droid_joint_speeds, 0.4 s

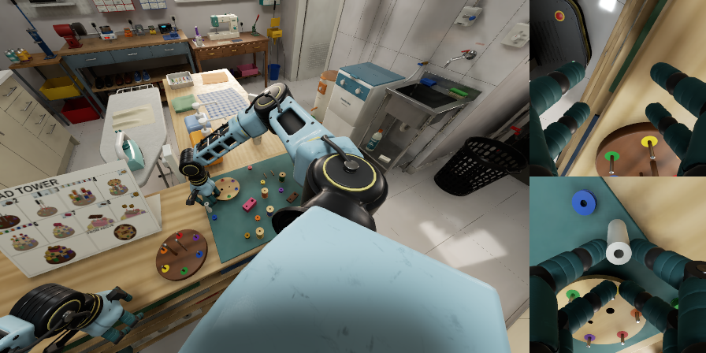R joints 87 50 -120 90 87 -58 24, 479 -280 69, 0 0 -100, 95 30 0, 13, tips 19 -14 131, 19 15 131, -19 8 129, -19 -9 129. L joints 94 26 -128 100 -93 54 66, 424 107 77, -1 0 -100, 99 -14 -1, 48, tips 19 32 131, 19 -32 131, -19 -32 131, -19 32 131. Torso joints 888. Base. Head -60 50. Camera 94 -67 683, 32 -55 -77, -86 -51 0

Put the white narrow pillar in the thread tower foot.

[0.29, -0.06, 0.13, 0.43, 0.04, -0.33, 0.45, 1.00, 0.000, -0.003, 0.003, 0.000, 0.001, 0.002, 0.000, 0.000, 0.002, 0.000, 0.000, 0.002, -0.01, 0.00, 0.00, -0.01, 0.00, -0.01, 0.00, 0.57, 0.000, 0.000, 0.000, 0.000, 0.000, 0.000, 0.000, 0.000, 0.000, 0.000, 0.000, 0.000, 0.005, 0.000, 0.000, 0.000, 0.00, 0.00]
